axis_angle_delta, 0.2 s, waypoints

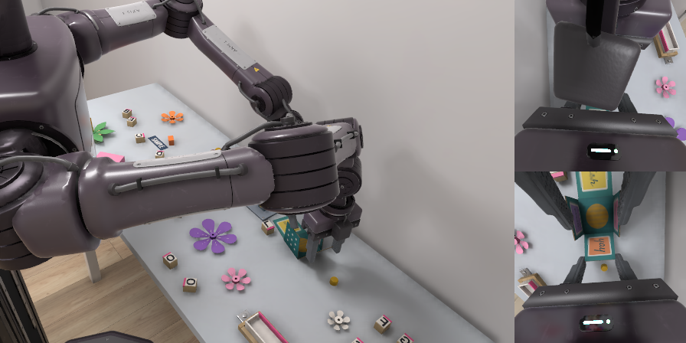R 564 -85 56, 0 0 -100, 99 16 0, 55. L 551 -9 81, 11 -61 -78, -99 -16 -1, 54. Base. Camera 197 -615 733, 28 74 -61, 95 -30 7

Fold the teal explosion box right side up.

right position: -0.2 1.3 0.5; rotation: -0.14 -0.75 0.65 0.3; gripper: 6.6
left position: 0.0 0.1 -0.4; rotation: 0.25 0.36 0.90 0.6
base: 0.0 0.0 0.0
